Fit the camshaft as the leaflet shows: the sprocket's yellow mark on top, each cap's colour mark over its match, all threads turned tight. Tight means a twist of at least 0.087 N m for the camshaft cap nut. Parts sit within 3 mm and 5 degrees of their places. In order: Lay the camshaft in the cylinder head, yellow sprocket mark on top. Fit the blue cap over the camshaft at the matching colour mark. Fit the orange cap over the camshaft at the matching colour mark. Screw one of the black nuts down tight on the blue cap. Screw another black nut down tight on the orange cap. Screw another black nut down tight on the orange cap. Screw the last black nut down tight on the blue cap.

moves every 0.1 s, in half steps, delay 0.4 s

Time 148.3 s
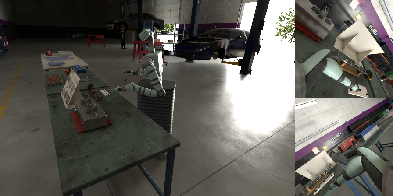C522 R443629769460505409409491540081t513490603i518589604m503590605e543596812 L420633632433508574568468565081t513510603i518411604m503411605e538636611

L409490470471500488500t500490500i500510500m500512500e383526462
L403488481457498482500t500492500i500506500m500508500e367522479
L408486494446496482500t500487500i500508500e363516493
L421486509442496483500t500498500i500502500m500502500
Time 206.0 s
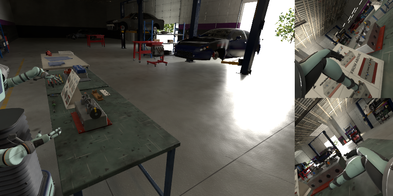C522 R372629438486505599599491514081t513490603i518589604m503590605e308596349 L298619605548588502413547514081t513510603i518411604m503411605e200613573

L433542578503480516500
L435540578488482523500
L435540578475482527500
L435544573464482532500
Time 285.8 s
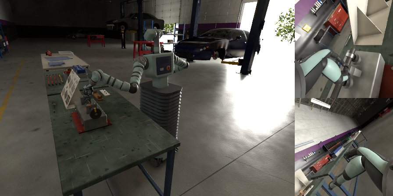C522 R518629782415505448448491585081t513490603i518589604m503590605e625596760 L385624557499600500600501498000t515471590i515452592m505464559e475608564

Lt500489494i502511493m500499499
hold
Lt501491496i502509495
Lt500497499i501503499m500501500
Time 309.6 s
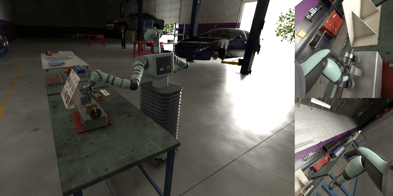C522 R518629782415505448448491585081t513490603i518589604m503590605e625596760 L385624557500600500599500486001t515472591i515454592m506463559e477601560

L503496501500500500500t500489494i501512493m500500499
Lt501488493
Li501513492
Lt501487492m500500499
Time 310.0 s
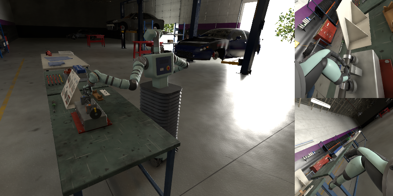C522 R518629782415506448448491585081t513490603i518589604m503590605e625596760 L385624557500600500596500473001t515472591i517453592m506463558e475600560

Lt501488493i501512492
L502498499t501495497i501505497
Lt501500500i501500500m500500501
L503500501t500501500i500499500
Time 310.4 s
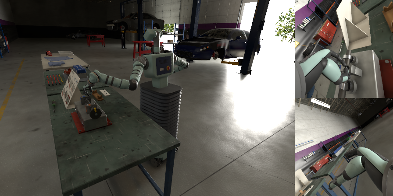C522 R518629782415505448448491585081t513490603i518589604m503590605e625596760 L385624557500600501596501473001t514472591i516454593m506463557e475600560

Lt500503500i500498500
Lt500504500i500497500
Lt500505500i500494500
Lt500505500i499492500m500500502
Lt500502500i498494500m500500503
Li498497499m500500504
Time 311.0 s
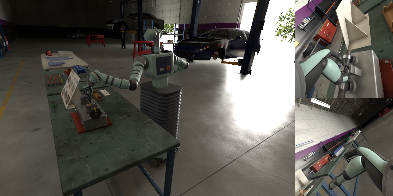C522 R518629782415505448448491585081t513490603i518589604m503590605e625596760 L385624557500600500596500473003t515473591i517452592m506463558e475600560

Lt500499500
L502496499
L502494499
L500490500
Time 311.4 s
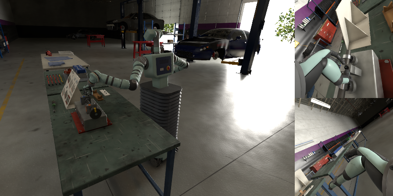C522 R518629782415505448448491585081t513490603i518589604m503590605e625596760 L385624557500600500596500473012t515478591i516445592m506463559e476601560

L500484500
L502480499
L502476499
L500478500
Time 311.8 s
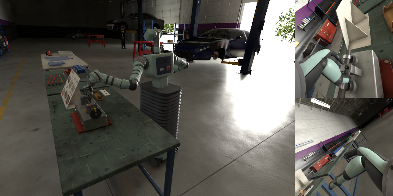C522 R518629782415505448448491585081t513490603i518589604m503590605e625596760 L385624557500600501596500473011t515477591i515444592m506463562e476600560

L500484500
L502490499
hold
hold
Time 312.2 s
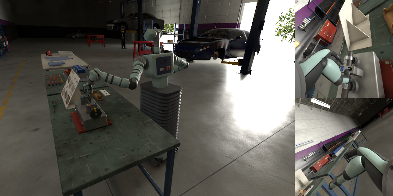C522 R518629782415505448448491585081t513490603i518589604m503590605e625596760 L385620557500600500596500473011t515477591i515444592m506463562e475598559

L497490518497506505500
L494484540497516511500
L489478564495530518500
L488474586491540524500
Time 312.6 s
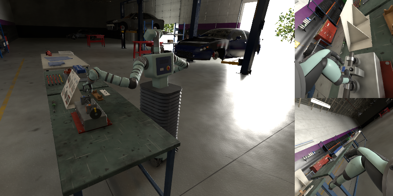C522 R518629782415505448448491585081t513490603i518589604m503590605e625596760 L385619557500600500596500473011t515477591i515444592m506463562e475597559

L487476599488544527500e488540521
L490480606488544527500
L492488607486544523500
L495494609483546520500
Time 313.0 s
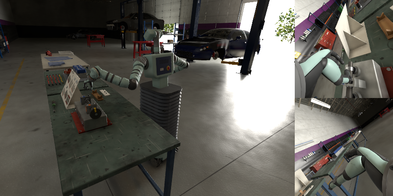C522 R518629782415505448448491585081t513490603i518589604m503590605e625596760 L383615567489599498590509458011t515477591i515444592m506463562e475599560

L499500609482546516500
L501508609483544512500e462514520
L503516608483544505500e456510520
L504522606482544502500
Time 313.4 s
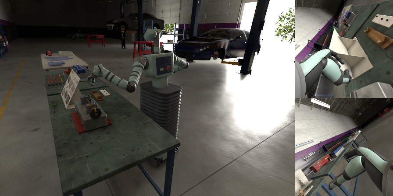C522 R518629782415505448448491585081t513490603i518589604m503590605e625596760 L380612591469595494568518429011t515477591i515444592m506463562e472606564

L508528604484542495500
L511532601484542490500
L515540598487542485500e435486527
L516546596488540483500e433490534
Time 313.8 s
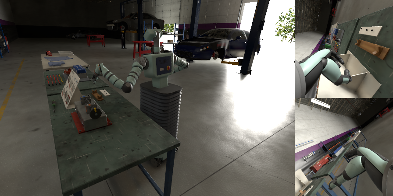C522 R518629782415505448448491585081t513490603i518589604m503590605e625596760 L380615615460591492539510409011t515477591i515444592m506463562e464609568

L517548591489540480500e433490540
L520552588492540475500e434494549
L521558584495540472500
L521564579498540473500
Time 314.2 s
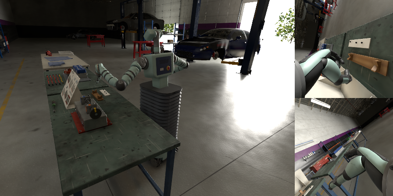C522 R518629782415505448448491585081t513490603i518589604m503590605e625596760 L382624637465593494509496400011t515477591i515444592m506463562e451606572

L524566574500538473500
L524568570500536475500
L520560555502530479500
L517546539501522485500
